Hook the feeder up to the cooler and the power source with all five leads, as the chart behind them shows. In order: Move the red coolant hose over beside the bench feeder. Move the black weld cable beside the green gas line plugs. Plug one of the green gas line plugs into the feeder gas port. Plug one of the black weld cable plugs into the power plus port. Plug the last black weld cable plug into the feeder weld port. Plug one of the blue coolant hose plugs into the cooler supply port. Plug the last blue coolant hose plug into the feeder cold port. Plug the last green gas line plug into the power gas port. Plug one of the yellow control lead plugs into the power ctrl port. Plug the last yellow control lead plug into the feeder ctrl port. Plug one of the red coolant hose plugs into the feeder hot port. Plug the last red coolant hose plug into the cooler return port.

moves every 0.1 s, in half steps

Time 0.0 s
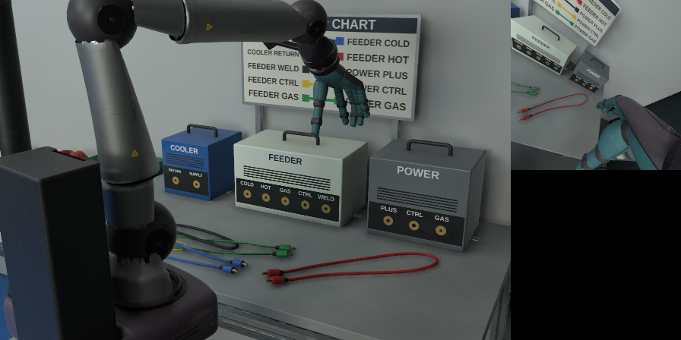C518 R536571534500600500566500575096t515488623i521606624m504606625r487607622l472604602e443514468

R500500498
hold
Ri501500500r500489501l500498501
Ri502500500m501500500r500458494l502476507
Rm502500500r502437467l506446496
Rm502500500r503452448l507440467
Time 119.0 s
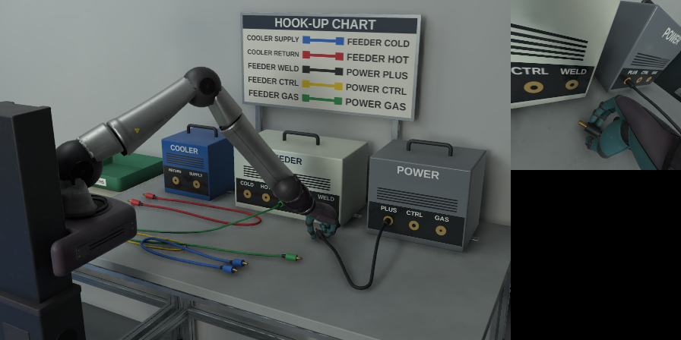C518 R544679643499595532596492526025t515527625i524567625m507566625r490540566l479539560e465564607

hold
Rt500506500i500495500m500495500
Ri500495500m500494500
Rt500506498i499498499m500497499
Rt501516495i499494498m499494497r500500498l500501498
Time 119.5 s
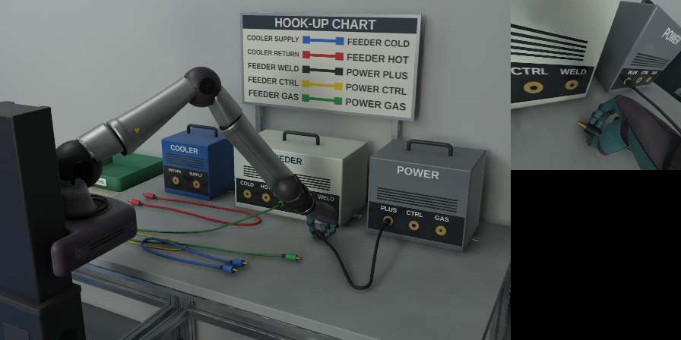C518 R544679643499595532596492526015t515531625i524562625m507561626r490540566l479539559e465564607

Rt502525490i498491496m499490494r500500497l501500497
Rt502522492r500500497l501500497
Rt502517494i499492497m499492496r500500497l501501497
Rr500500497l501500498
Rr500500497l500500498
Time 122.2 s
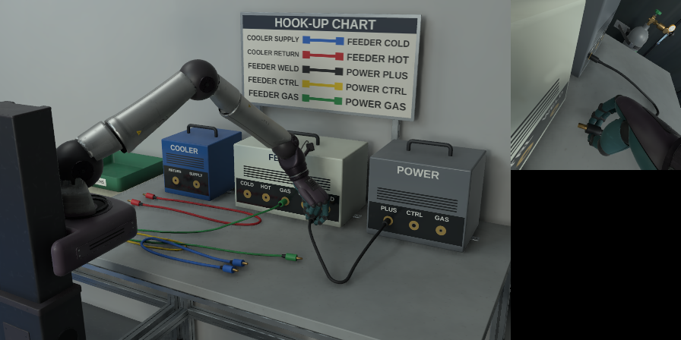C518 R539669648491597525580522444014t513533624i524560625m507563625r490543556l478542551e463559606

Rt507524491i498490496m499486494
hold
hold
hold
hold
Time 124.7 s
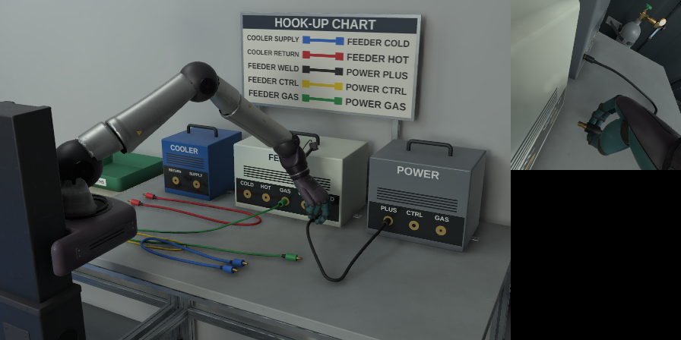C518 R540668649495597526575521437013t515533624i523561625m507562625r490543556l478542551e462561608

hold
hold
hold
hold
R506498510504494498500
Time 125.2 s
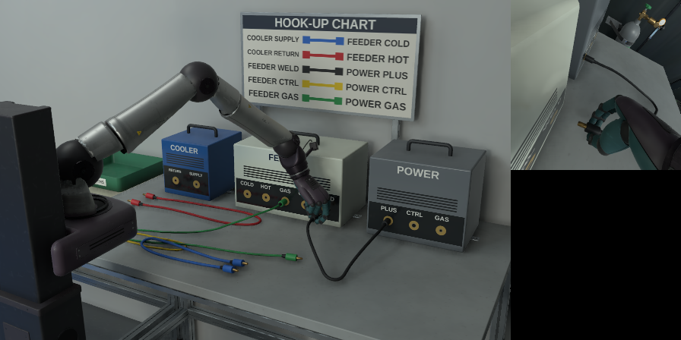C518 R540668649495597526575521437013t516533624i523561625m507562625r490543556l478542551e462561608

R513498524508486494500
R521500535
R523500541504490496500
R521498539
R517498535
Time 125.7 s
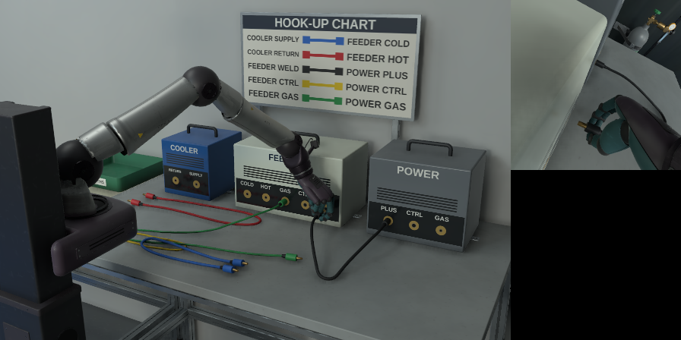C518 R544669655495596528579521443013t516533624i523561625m507562625r490543556l478542551e464564609

R513498526
R509498518
R506498512
R504498508
R502498506
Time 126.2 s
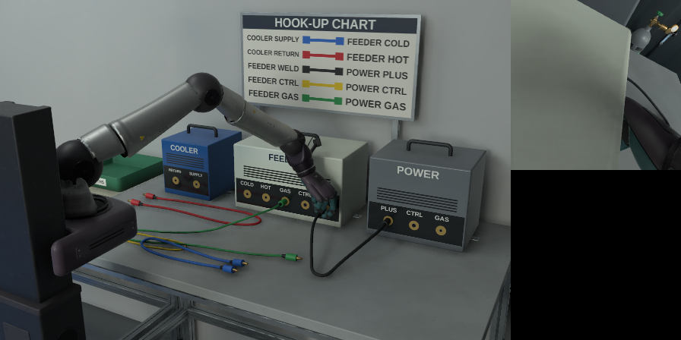C518 R546669659495596528580521443013t516533624i523561625m507562625r490543556l478542551e465568611

hold
hold
hold
hold
hold
hold
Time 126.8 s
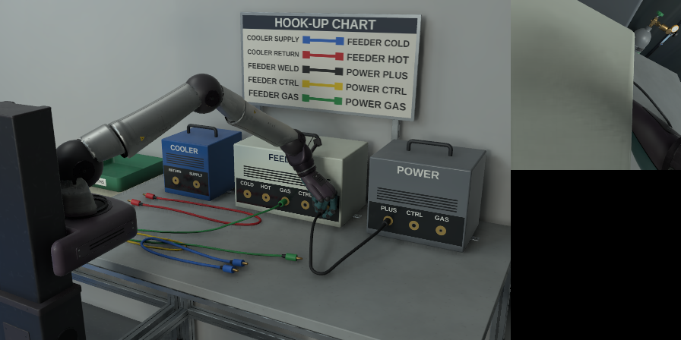C518 R546669659495596528580521443013t516533624i523561625m507562625r490543556l478542551e465569611

R502496502
R504496506
R506496510
R506496512
R504496512t505524491i499491497m498486493
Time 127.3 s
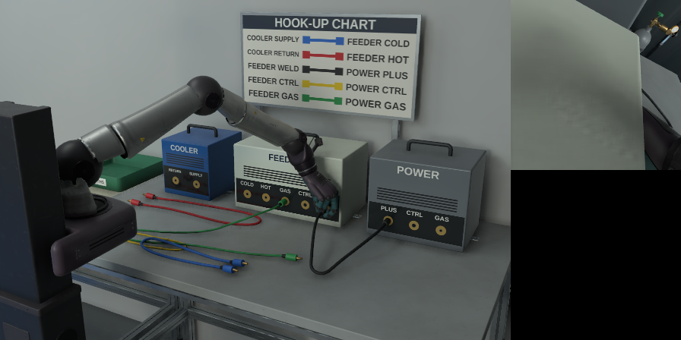C518 R547668660495596528579521443013t514533624i523560625m507562625r490543556l478542551e465570612

hold
hold
hold
hold
R496498498509500484500t505518494i499493498m499489495e490476498
R492500494519498467500t502506498i500498499m500496498
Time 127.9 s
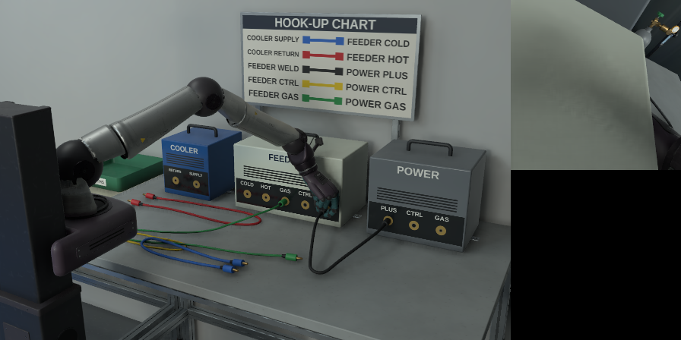C518 R548668661495596528580521443013t514533624i524560625m506562625r490543556l478542551e465570612

R488500490529496455500t500499500i500501500m500501500
R486502490532496451500t500497500i500503500m500503500
R486502490531496457500i500503500m500503500
R486504490525496465500
R488504488521498471500m501500500
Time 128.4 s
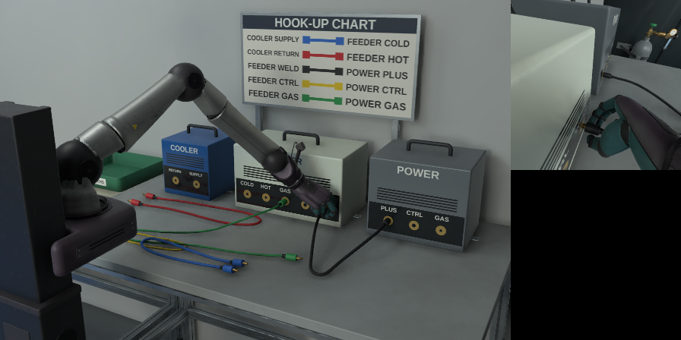C518 R547669661522586546585506448020t514530624i524564625m506566625r490543556l478542551e451564625

R490496492519498473500m500499500
R494490498
hold
R502486502504500494500
R500494498
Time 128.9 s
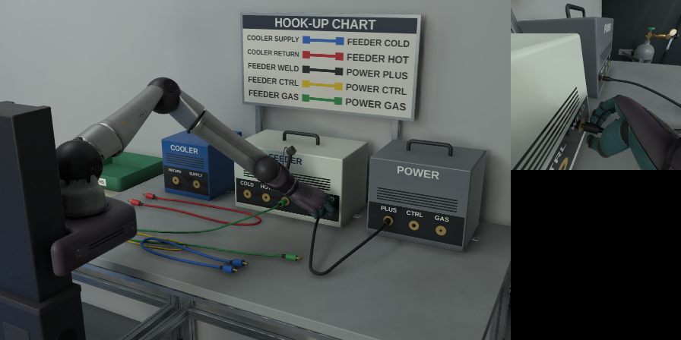C518 R546669660531579553586500449021t514530624i524565625m506566625r490543556l478542551e435576642

hold
Ri500498500
hold
hold
R500498498t501505500i500502500r500497510l501497509
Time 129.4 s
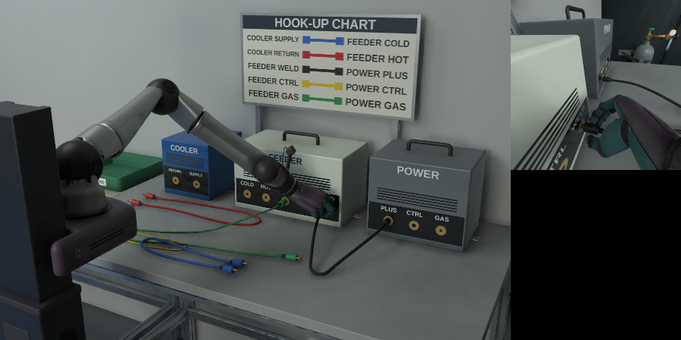C518 R546668660532579553586500449020t514530624i524564625m506566626r490543556l478541551e434576643

R500500496
hold
Rt501504500
R500498496t501506499i499498500m500496499l500501500
R500498496500502500500t502519493i498491498m500489496r500500498l500501498
R500498500498510500500t504531485i498484495m499483493r500500497l501500497
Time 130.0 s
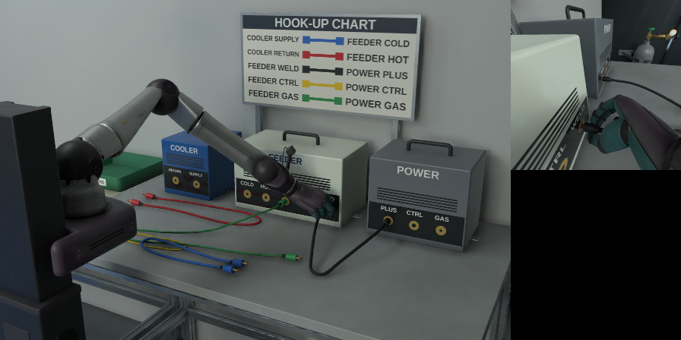C518 R546669660532579553586500449014t515536624i523564625m506565625r490540565l479539559e434577643

R498496506498520502500t505534482i498484494m499482491l501500497
R498496510498526502500t505533483m499482492r500500497e521474479
R500496514498528502500r500500497l501500497e519480481
R501496518498526502500
R503498520498522502500t507532484r500501497l500500498
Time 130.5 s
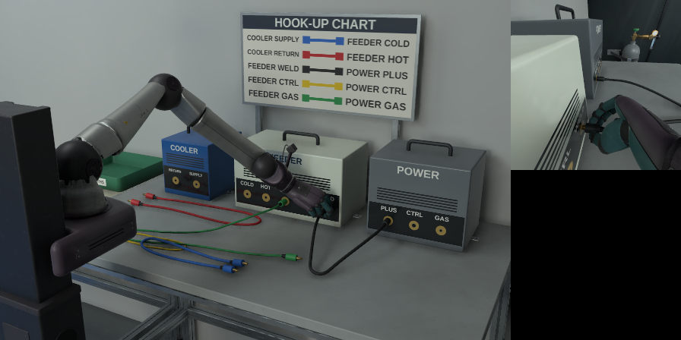C518 R546668661538580546577500436011t512538623i523562624m504565626r490540560l479539555e437572640

R505498524498516502500l500500498
R507498524500510500500
R507500524t510531484m501479490r500501498l500501498
hold
hold
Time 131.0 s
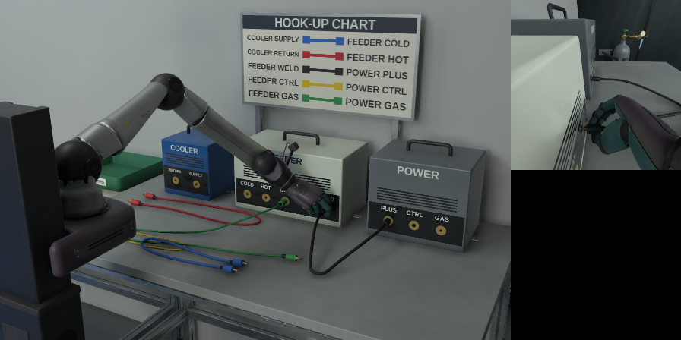C518 R547668662541581542571499430010t508539622i523561624m506567626r490541557l478540552e439572639

R505500518502498500500t510530485m500479490r500501499l500501499
hold
hold
hold
R505500522
R505500526
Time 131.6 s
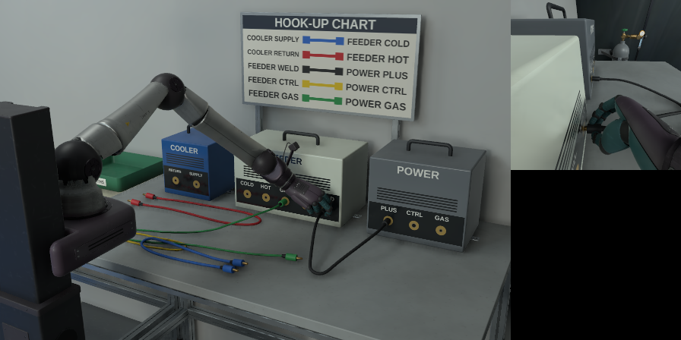C518 R547668662542581541571500430010t508539622i523561624m507567626r490542556l478541551e439572639

hold
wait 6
R503500526
hold
hold
R501502526
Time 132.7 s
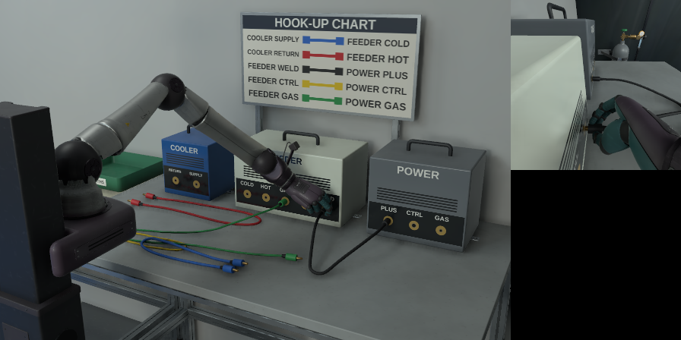C518 R547668662542581541571500429009t506540622i523561624m507567626r490542556l478541551e439572638

hold
hold
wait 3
R500502506506482498500t506515494i499493498m499489496
R500502490508470496500t500499500i500499500m500499500
R499504482510460494500t500498500i500502500m500502500
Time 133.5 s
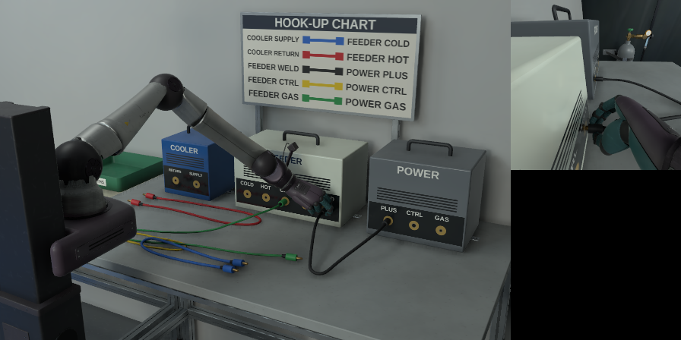C518 R547668662539579546576500435012t506538622i523562624m507568627r490542556l478541551e438573639

R497504480510460494500t501498500i500503500m500503500e465546535
R495502482506470496500i500502500e475540527
R496500486504482496500m500499500e487528516
R498496494t500501500e496512506
Re500506502
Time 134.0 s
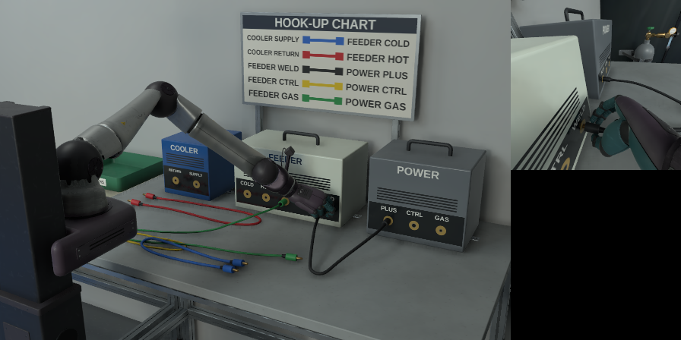C518 R546669661533577555586500448017t506535622i524565624m507569627r490542556l478541551e433578644

hold
Rt499502499
R500498496
hold
Rt500503499
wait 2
R500498494t509496502i500499501m500492499r500498510l501498509
Rt509495502
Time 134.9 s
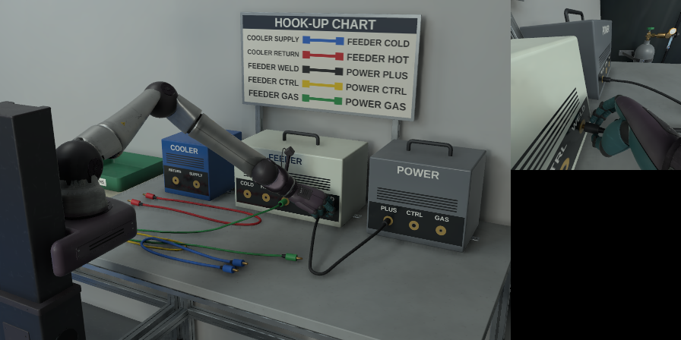C518 R546669660534577555586499448016t508534623i523565625m507566626r490541559l479540553e433579644

R500498494i500498501m500493499
R500498494i500496500m500499499
Ri500495500
Rt500499500i500495500
R498498502500510500500t501511497i499495498m499491497r500500499l500500499
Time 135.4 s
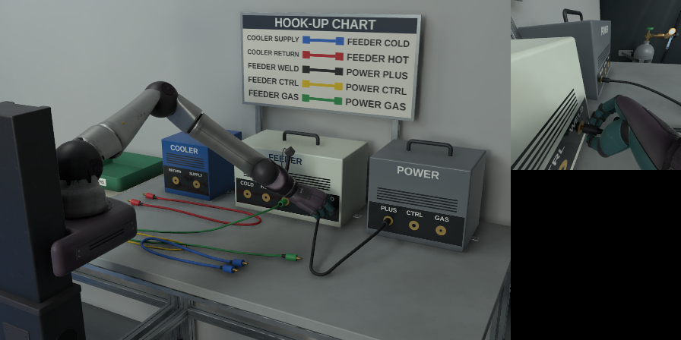C518 R547668659534577555586499448017t515530624i524561626m507564626r490540566l479539559e433578644

R496498508500520500500t503525491i498489495m499485494r500500497l500500498
R496498514500526502500t504534485i497484493m499481491l500500497
R497498518500526502500r500500497
R501498520500524500500t505532485m498481491r500500497l501501497
R501498524502520500500r500500497
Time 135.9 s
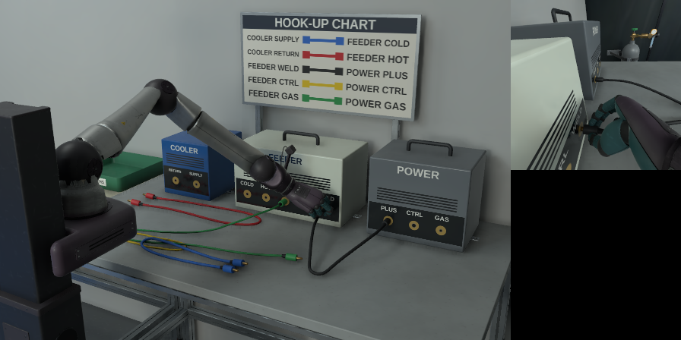C518 R546668660541577549577500436011t513534623i523558624m508562626r490540562l479539556e433577643

R503500528502514500500i498486494r500500497l501501498
R505500530502510500500r500500497l500500498
hold
Rm497479490r500501498l500501498
hold
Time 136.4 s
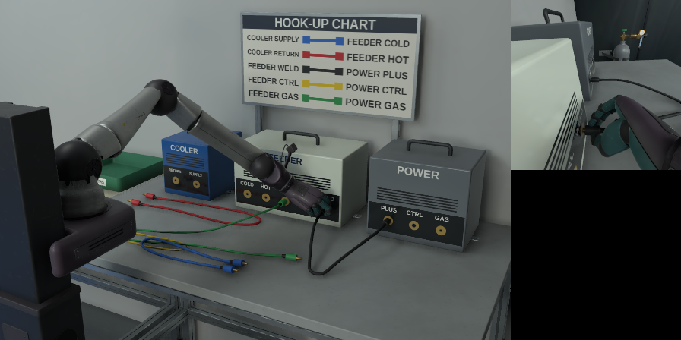C518 R547668661545577545571499430009t508536622i523557624m507564626r490540558l479540553e433577643

hold
Rt511530486r499501499l500501499
hold
hold
R503504524r500501499e508500496
R503504526
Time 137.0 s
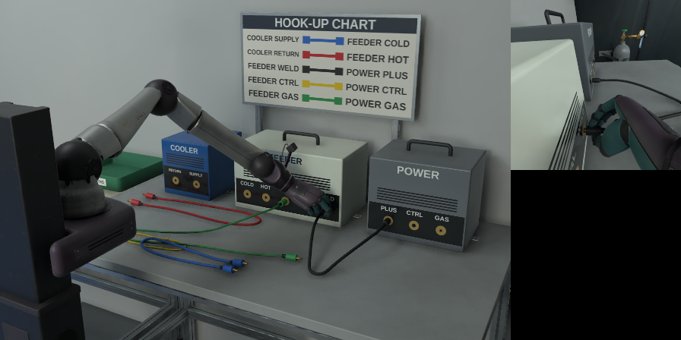C518 R547668662545577545571499430008t507536622i523555623m504564626r490542557l479542551e433577643

hold
hold
hold
hold
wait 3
R502502508502484500500t506515495i499494498m501488496
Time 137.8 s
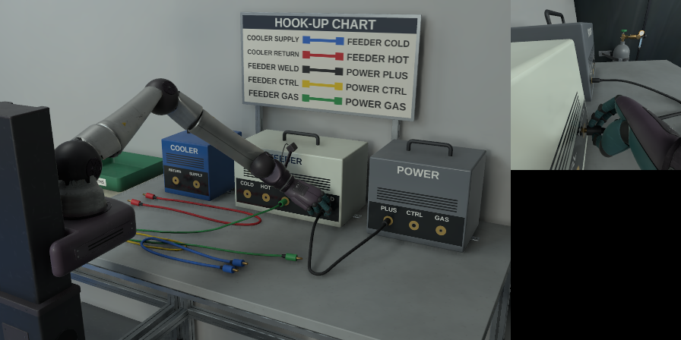C518 R547668662545577544571499429008t506537622i523556623m504564627r490542556l479542551e434577643

R500502494502470500500t500499500i500499500m500499500
R498504488504460500500t500498500i500502500m500502500
R498506486502460500500t500497500i500504500m499504500
R496506488502470500500
Rt500499500m500501500
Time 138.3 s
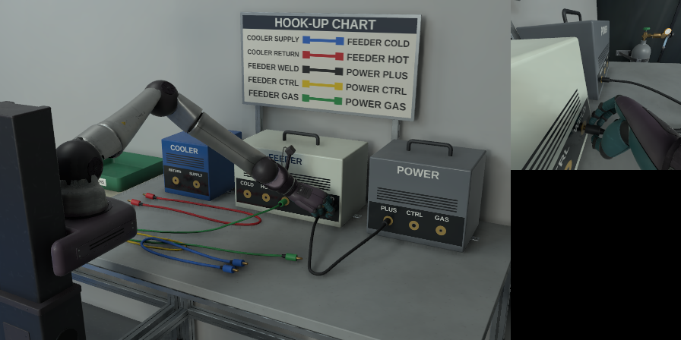C518 R547668661534577554584500447017t506533622i524561624m503568627r490542556l479542551e433578644

hold
R498500498500496500500
R498500498
Ri499498500
hold
Ri499497499
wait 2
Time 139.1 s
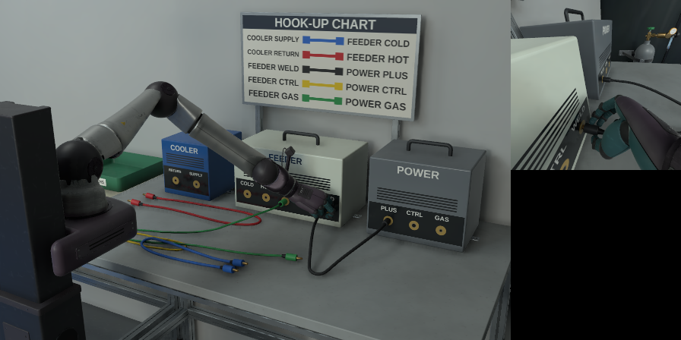C518 R547668660533577555586500449017t506532622i523561624m503568627r490542556l479542551e433578644

Rt509501502i500504501m503492498r500498510l500497509
hold
R498498496m502493499
Rt502503501i500502501m500499500
Rt501505499i500498500m500495498
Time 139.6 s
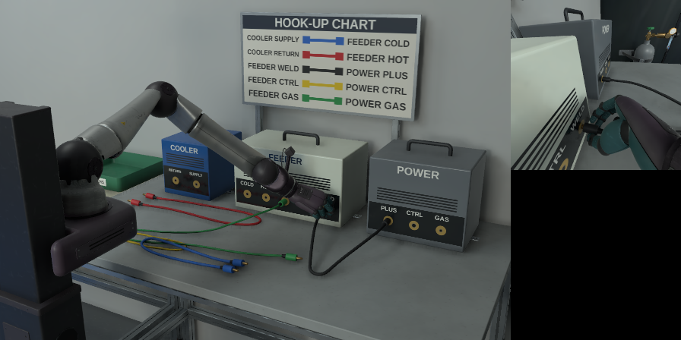C518 R546669660533577555586500449017t514533625i524566625m506563627r490540566l478539560e433578644

Rt503519493i499490497m499488494r500500498l501501498
Rt504532485i498483494m499481491r500500497
Rt505534483i498484494m499479490r500500497l501500497
Rt503526488i498488496m499483492r500500497l501500497
Rt503523490i498490497m499485493r500500497
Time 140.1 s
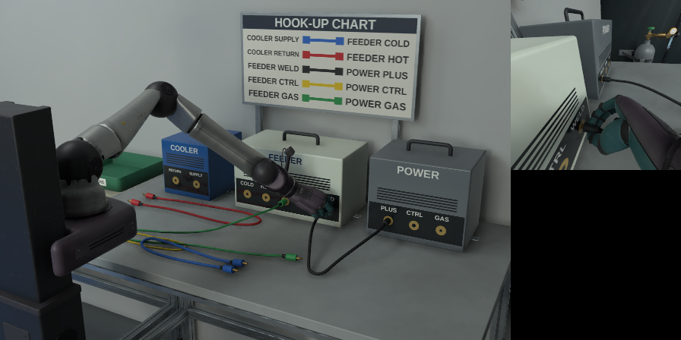C518 R546669660533577555586500449012t515535624i524561624m506562626r490540562l479539556e433578644

Rr500500497l500500498
Rt503527488i498488496m499483492r500500497l500500498
R498498500500504500500t504530486i498486495m499481491l500500498
R496498504500512500500t505533484i498485494m499480490r500501497l500501498
R496498508500520500500i498485494l500501498
R498498514500522500500t505534483
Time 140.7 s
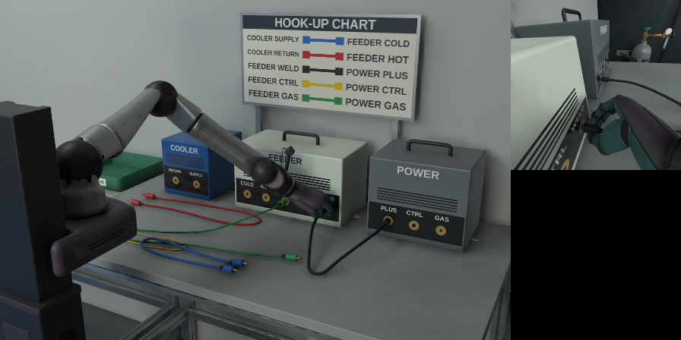C518 R546668660535577553583500445011t514535624i524561624m506562626r490541557l479540552e433578644

R501498518500522502500r500501499l500501499
R503498520500520502500
R503498522500518500500
R503498526500516500500t507533484m499478489r499501499l500501499
R503498526
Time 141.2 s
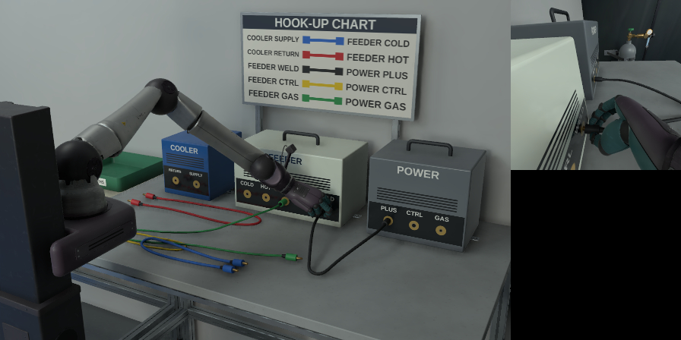C518 R547668661542578547575500434010t509537623i524559624m504564627r490542556l478542551e434576643

R503500522502506500500
hold
Rt514532485i498489496m506476488
hold
hold
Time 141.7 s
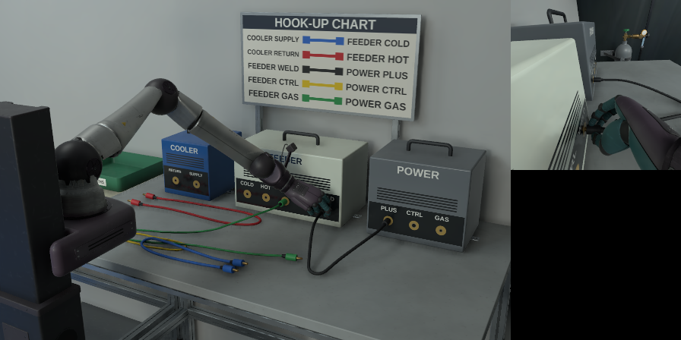C518 R547668662544578545572499431009t507538622i524558623m504565627r490543556l478542551e434576643

hold
R505502520500496500500
R507500524500494502500
hold
Rt511531485m500476489
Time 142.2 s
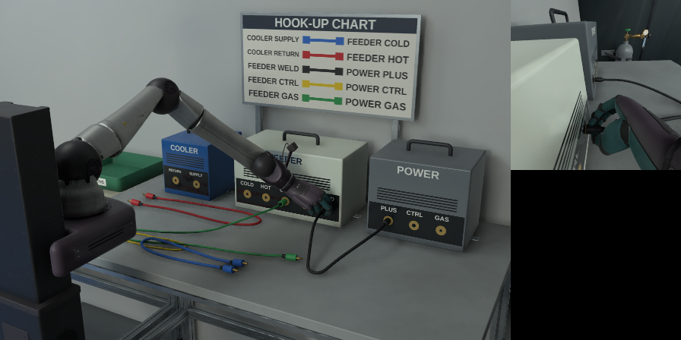C518 R547668663543578545573500432009t508538622i524558623m506565627r490543556l478542551e435576642

hold
hold
R503502516
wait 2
R503502518t513531485m494476488
R505504520
hold
R505502518
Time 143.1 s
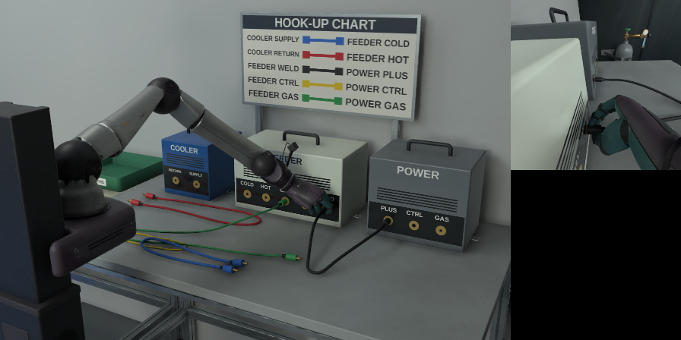C518 R547668663543578545573500431008t507538622i524558623m511564627r490543556l478542551e436576642

R498500506500490500500
R494498492502484500500
R494498490
Rt511531485m494477489
hold
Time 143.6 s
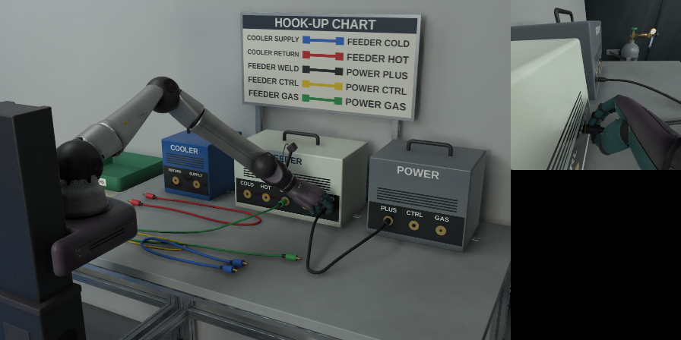C518 R547668663540578549577500436009t508538623i524558624m508565628r490543556l478542551e435575642

hold
hold
R496500494498500500500
Rt509531485i497487495
hold
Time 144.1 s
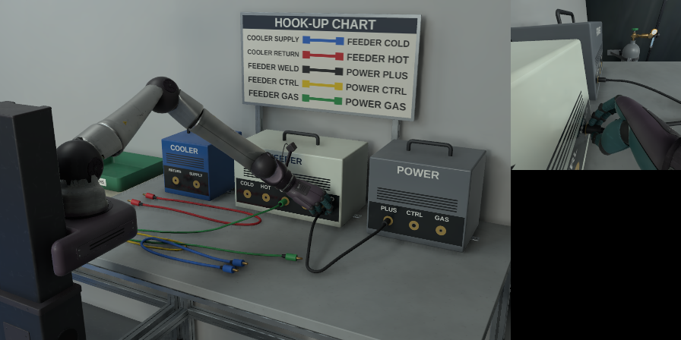C518 R547667663540578549578500437009t508538622i523558624m506565628r490543556l478542551e434575642

hold
R494496488t504516494i499493498m500487495
R491488484t501500500i501500500m501500500
R485472474t500498500i500502500m500502500
R479456465t500496500i500504500m499504499
R460442453498512502500t501491500i500507500m499505498r500499502l500499501
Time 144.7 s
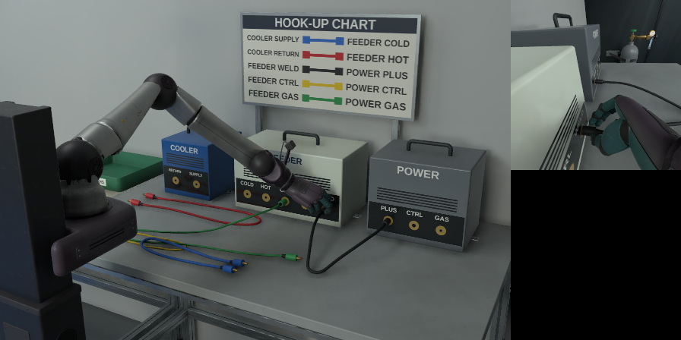C518 R545664660540578548577500437014t508536623i523561624m506568628r490543556l478542551e432572642

R440440440494526504500t504492501i500504501m500502498r501497503l501497503e453422486
R416452427490544508500t505494501i500503501m500499498r500498506l501498505e444422486
R397470421486558510500m500497499r500499504e444432486
R387486418486568514500t502499501i500501500r500500503l500500502
R385492418487572516500i500501500r500500502l500500502
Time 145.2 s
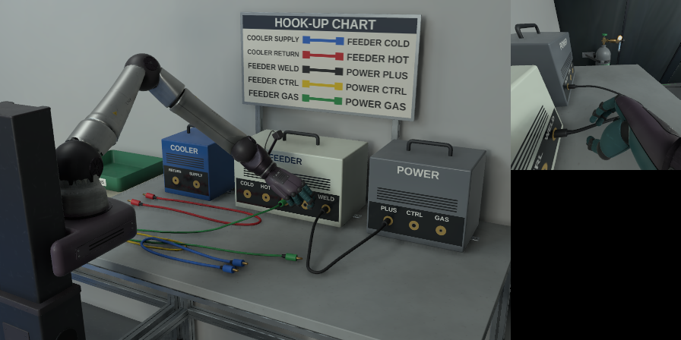C518 R531656646547582532557499418025t514527624i523566625m506568626r490540562l478540556e422558640

R385496416489574518500t501500500r500500502
R385496416489576518500t501500500m500499500r500500502l500500502
R385498416491576520500r500500502
R385498416493576522500r500500502l501500502e501474482
R387500416495576522500e511474480
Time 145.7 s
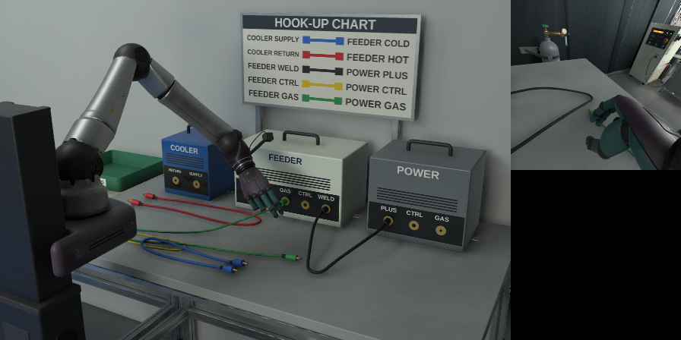C518 R509655629546589503511497401025t515527624i523566625m506567626r490540565l478540558e417552637

R391502418497576522500
R395512419499576522500
R401524421501574524500
R410540427503572522500e534518499
R420550435505568520500e530534513
